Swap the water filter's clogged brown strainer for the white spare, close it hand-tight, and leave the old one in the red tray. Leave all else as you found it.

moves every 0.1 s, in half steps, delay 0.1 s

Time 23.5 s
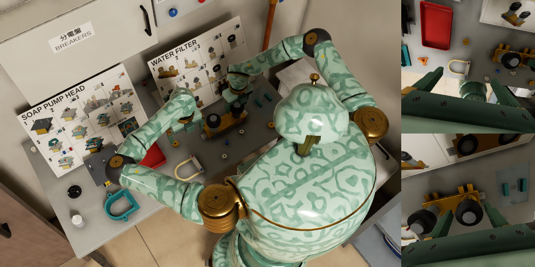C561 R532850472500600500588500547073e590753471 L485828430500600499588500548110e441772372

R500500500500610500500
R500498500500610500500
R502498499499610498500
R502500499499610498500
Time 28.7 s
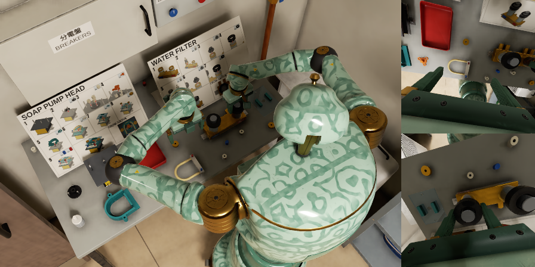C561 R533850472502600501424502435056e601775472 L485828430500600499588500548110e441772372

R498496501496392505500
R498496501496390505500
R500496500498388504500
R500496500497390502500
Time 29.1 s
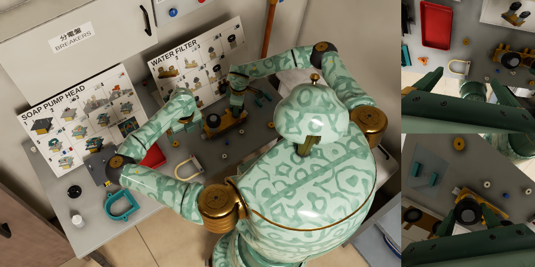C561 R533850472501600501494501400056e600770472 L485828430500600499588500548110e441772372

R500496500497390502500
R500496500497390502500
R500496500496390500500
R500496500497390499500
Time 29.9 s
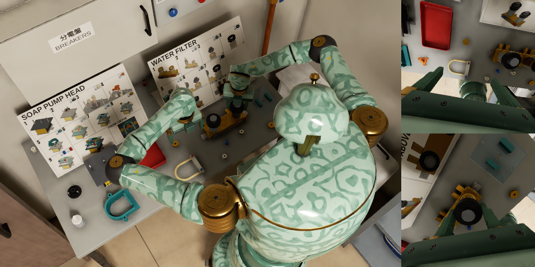C561 R533850472500600500600500499056e597763473 L485828430500600499588500548110e441772372

R500496500498388501500
R500496500498394501500
R500496500499408503500
R502496499499416503500
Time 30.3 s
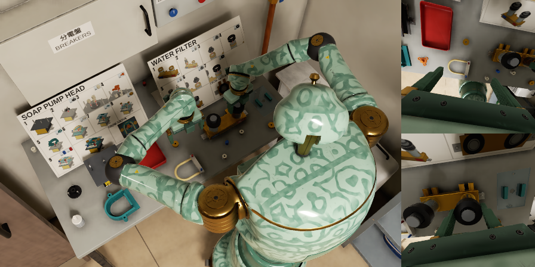C561 R533850472501600500570499571056e595760472 L485828430500600499588500548110e441772372

R500496500499434503516e484466496
R500496500498466501500
hold
hold
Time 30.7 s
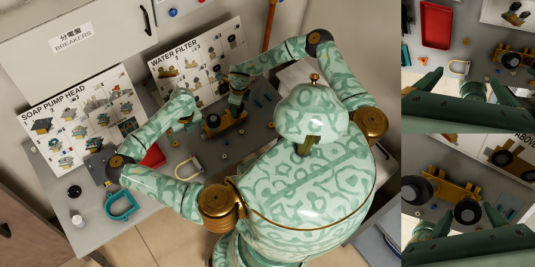C561 R533850472500600501531499595072e593755472 L485828430500600499588500548110e441772372

hold
hold
hold
hold
R502498499500544500500
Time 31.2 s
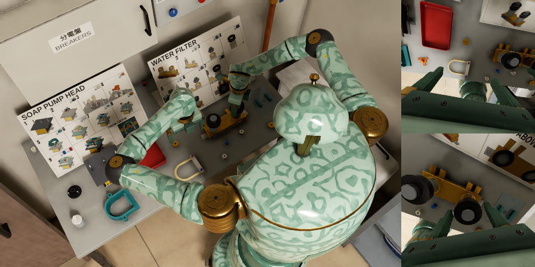C561 R533850472500600500531500595072e593755472 L485828430500600499588500548110e441772372

R502498499500590500500
R500500500502608499500
R500500500502608499500
R499498498500610500500
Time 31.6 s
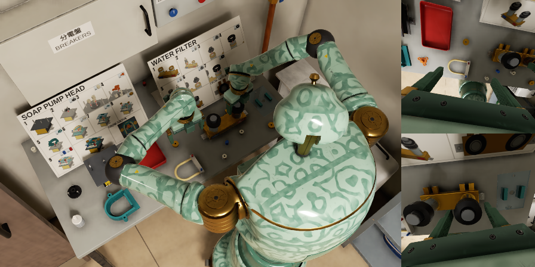C561 R533850472500600501580499560072e594756472 L485828430500600499588500548110e441772372

R502498499500612500500
R502500499499610498500
R500500500499608498500
R500500500500610500500
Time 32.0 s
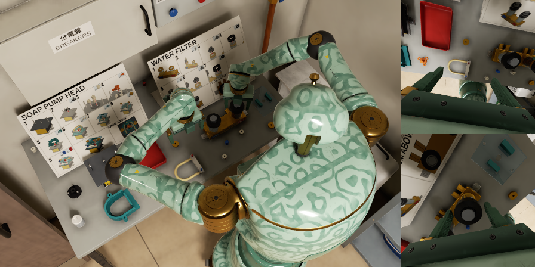C561 R533850472501600500598499482072e595758472 L485828430500600499588500548110e441772372

R499500498500610500500
R500500500502612499500
R500498500502610499500
R502498499500608500500
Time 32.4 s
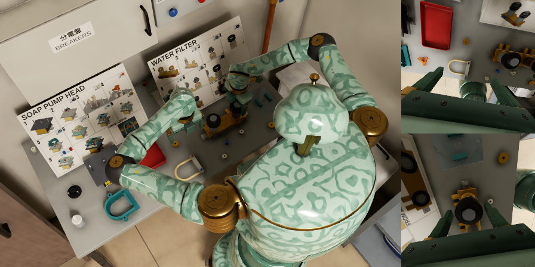C561 R532850472500600500555500416072e596761472 L485828430500600499588500548110e441772372

R501500497500610500500
R500500500499610498500
R500500500499610498500
R500500500501610497500
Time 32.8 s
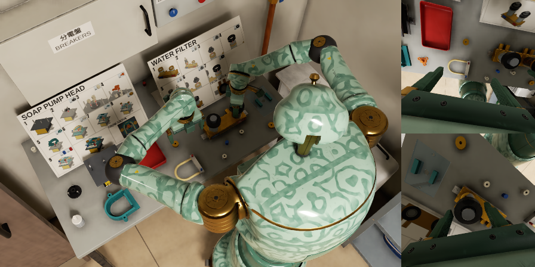C561 R532850472500600499477499403072e598764473 L485828430500600499588500548110e441772372

R501500497502610499500
R501498497502608499500
R500498500502608499500
R500500500499610498500
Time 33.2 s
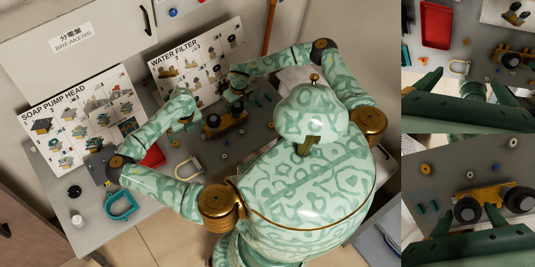C561 R532849472500600500414500450072e599767473 L485828430500600499588500548110e441772372

R500500500499610498500
R502500499501610497500
R500500500502608499500
R501500497502610499500e506514499
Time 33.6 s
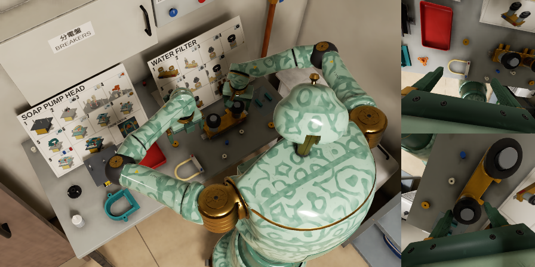C561 R532850472500600500404500528072e601771472 L485828430500600499588500548110e441772372

R500500500499610498500
R500500500499610498500
R500500500502610499500
R501500497502610499500
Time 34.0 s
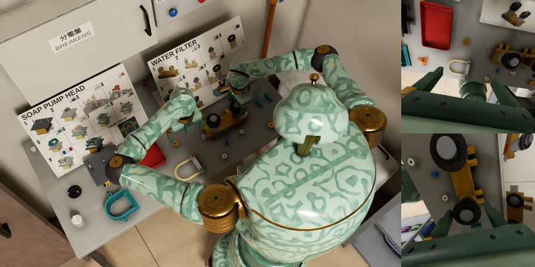C561 R532850472500600500454500589072e602775472 L485828430500600499588500548110e441772372

R501498497499608498500
R501500497499594498500
R499500498501578497500
R499500498502566499460
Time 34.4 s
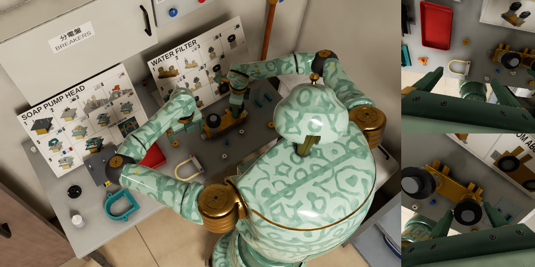C561 R532850472500600500525500597072e603780471 L485828430500600499588500548110e441772372

R503502498500546500460
R504502500500518500460
R501500497500502500490
R501500497500494500490
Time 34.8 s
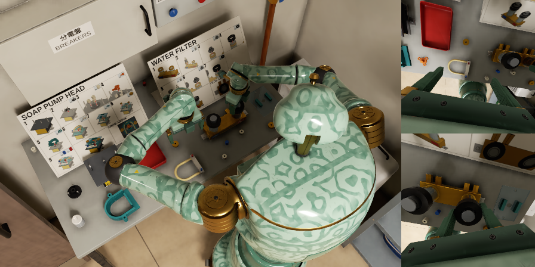C561 R532849472500600501551500586056e604794465 L485828430500600499588500548110e441772372

R501500497500458500490
R502500499498416501500
R502500499498394501500
R502500499499390503500
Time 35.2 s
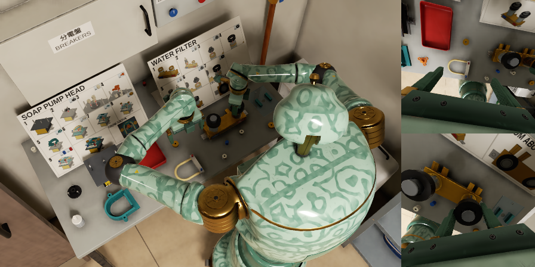C561 R532849472500600501513499599056e604792466 L485828430500600499588500548110e441772372

R502500499499388503500
R503500501498388501500
R503500501497390502500
R501500502497390502500
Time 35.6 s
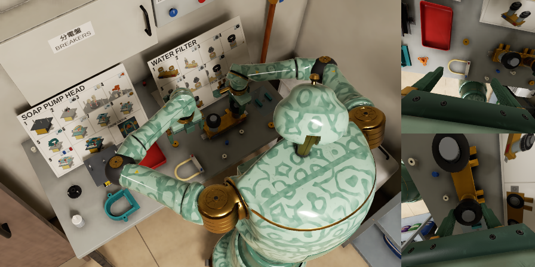C561 R532849472500600501437499577056e604786469 L485828430500600499588500548110e441772372

R501500502497390502500
R501498502498388501500
R500498504498390501500
R499498503499390503500
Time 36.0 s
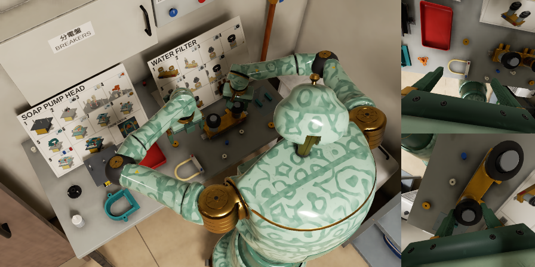C561 R532849471500600500400500508056e603781471 L485828430500600499588500548110e441772372

R498498504499388503500
R498498504499388503500
R498498504499388503500
R495498503498388504500
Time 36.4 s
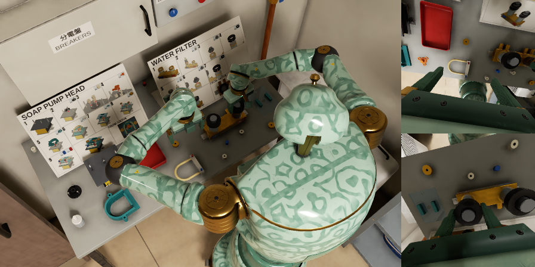C561 R533849471501600501425501434056e602775472 L485828430500600499588500548110e441772372

R495498503498388504500
R494498501498390504500
R494498501496388505500
R493498500495388503500
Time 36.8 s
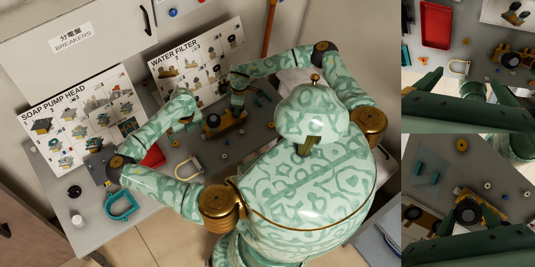C561 R533849472501600501497502400056e600770472 L485828430500600499588500548110e441772372

R495498499495390503500
R495498499495390503500
R493498497494388501500
R495496496494386501500
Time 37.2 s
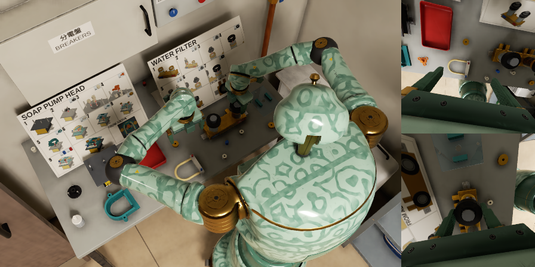C561 R533849472500600502570501429056e599766473 L485828430500600499588500548110e441772372

R495496496496386500500
R497496495496388500500
R497494495497388499500
R497494495497390499500
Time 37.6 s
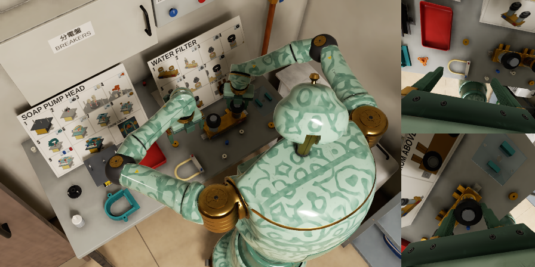C561 R533849472500600501600500503056e598763473 L485828430500600499588500548110e441772372

R499492494497390499500
R499492494497390499500
R500492496499404498500
R500490496500418500500
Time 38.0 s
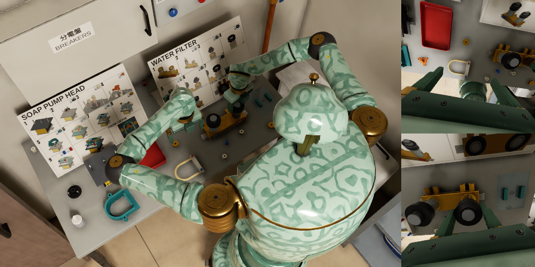C561 R532849472500600501568500573056e596760473 L485828430500600499588500548110e441772372

R500494496500428500500e483468494
R500498500500452500500e479460492
hold
hold
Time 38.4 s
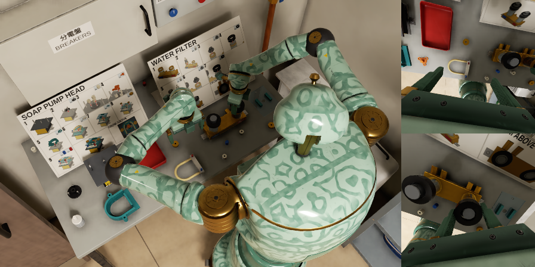C561 R532848472500600500531500595056e593754472 L485828430500600499588500548110e441772372

hold
R500486500e496482498 L510502508500500500460
R502472499500502500500e501468497 L520504518500500500460
R511458498500512500500e513458499 L535508531500500500460
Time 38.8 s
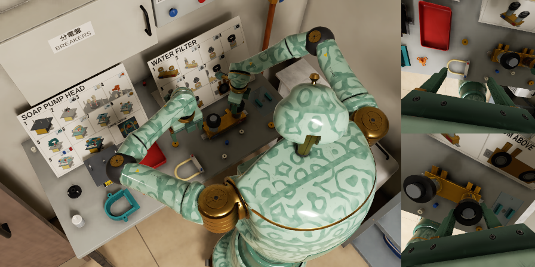C561 R532846472500600500531500595056e592752471 L486829431500600499588500548077e441772373

R526452501500526500500 L548510541500500500476
R555458502500538500500 L563514551
R582470504499544498500 L573518559
R599484506497546499500e595486511 L577520566
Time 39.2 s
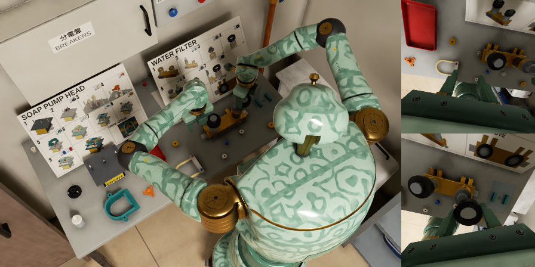C561 R541838472500600501550499586056e599743472 L497832440500600498588500548046e448773384

R604492505499548498500e608506510 L578518568e542510538
R603498504499548498500e614522504 L578518568e580518564
R603500504499548498500e616530495 L581518568501500502500
R604502505499546498500e617532486 L580518567
